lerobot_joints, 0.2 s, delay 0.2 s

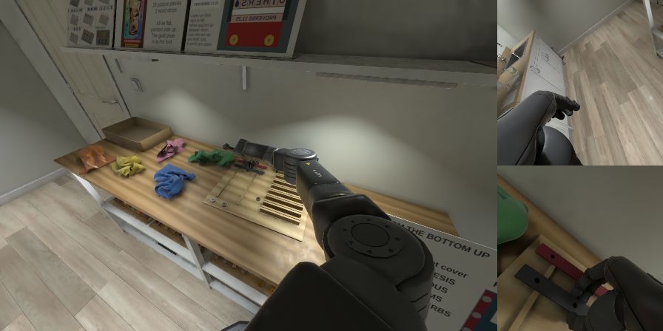R joints 66 46 -78 45 44 -63 81, 580 -557 25, 0 0 -100, 39 -92 0, 18, tips 15 29 124, 24 62 126, 6 62 125, -10 40 59, -21 40 54. L joints 99 94 -60 141 83 -105 70, 277 381 344, 0 0 -100, -87 -50 0, 96, tips 15 12 123, 21 -106 124, 4 -106 125, -13 -107 122, -28 -104 102. Torso joints 379. Base. Head -43 39. Camera 54 -59 623, 57 -53 -62, -68 -73 0
{"right_j1.pos": 66.2, "right_j2.pos": 45.5, "right_j3.pos": -78.5, "right_j4.pos": 45.2, "right_j5.pos": 44.3, "right_j6.pos": -63.2, "right_j7.pos": 80.6, "right_grip.pos": 18, "right_thumb_x.pos": 15.0, "right_thumb_y.pos": 29.3, "right_thumb_z.pos": 124.3, "right_index_x.pos": 23.7, "right_index_y.pos": 62.0, "right_index_z.pos": 125.7, "right_middle_x.pos": 5.9, "right_middle_y.pos": 61.9, "right_middle_z.pos": 125.1, "right_ring_x.pos": -9.5, "right_ring_y.pos": 40.1, "right_ring_z.pos": 58.8, "right_little_x.pos": -21.2, "right_little_y.pos": 39.8, "right_little_z.pos": 53.8, "left_j1.pos": 99.0, "left_j2.pos": 94.3, "left_j3.pos": -60.3, "left_j4.pos": 141.3, "left_j5.pos": 83.2, "left_j6.pos": -104.9, "left_j7.pos": 70.5, "left_grip.pos": 100, "left_thumb_x.pos": 15.1, "left_thumb_y.pos": 12.0, "left_thumb_z.pos": 123.1, "left_index_x.pos": 21.1, "left_index_y.pos": -105.7, "left_index_z.pos": 124.2, "left_middle_x.pos": 4.0, "left_middle_y.pos": -106.2, "left_middle_z.pos": 125.3, "left_ring_x.pos": -12.5, "left_ring_y.pos": -106.9, "left_ring_z.pos": 121.5, "left_little_x.pos": -28.1, "left_little_y.pos": -104.4, "left_little_z.pos": 102.2, "t1.pos": 378.5, "forward.pos": 0.0, "left.pos": 0.0, "turn_left.pos": 0.0, "pan.pos": -43.2, "tilt.pos": 38.5}

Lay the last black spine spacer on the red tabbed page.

{"right_j1.pos": 66.9, "right_j2.pos": 55.5, "right_j3.pos": -77.6, "right_j4.pos": 61.8, "right_j5.pos": 44.4, "right_j6.pos": -67.1, "right_j7.pos": 79.4, "right_grip.pos": 3, "right_thumb_x.pos": 16.0, "right_thumb_y.pos": 41.2, "right_thumb_z.pos": 121.3, "right_index_x.pos": 22.8, "right_index_y.pos": 56.3, "right_index_z.pos": 124.1, "right_middle_x.pos": 5.6, "right_middle_y.pos": 56.7, "right_middle_z.pos": 123.2, "right_ring_x.pos": -10.5, "right_ring_y.pos": 41.6, "right_ring_z.pos": 56.0, "right_little_x.pos": -21.4, "right_little_y.pos": 41.4, "right_little_z.pos": 51.0, "left_j1.pos": 99.1, "left_j2.pos": 94.3, "left_j3.pos": -60.3, "left_j4.pos": 141.3, "left_j5.pos": 83.2, "left_j6.pos": -104.9, "left_j7.pos": 70.5, "left_grip.pos": 100, "left_thumb_x.pos": 15.1, "left_thumb_y.pos": 12.0, "left_thumb_z.pos": 123.1, "left_index_x.pos": 21.1, "left_index_y.pos": -105.6, "left_index_z.pos": 124.2, "left_middle_x.pos": 4.0, "left_middle_y.pos": -106.2, "left_middle_z.pos": 125.3, "left_ring_x.pos": -12.5, "left_ring_y.pos": -106.9, "left_ring_z.pos": 121.5, "left_little_x.pos": -28.1, "left_little_y.pos": -104.4, "left_little_z.pos": 102.2, "t1.pos": 378.5, "forward.pos": -0.1, "left.pos": 0.0, "turn_left.pos": 0.0, "pan.pos": -43.0, "tilt.pos": 38.5}
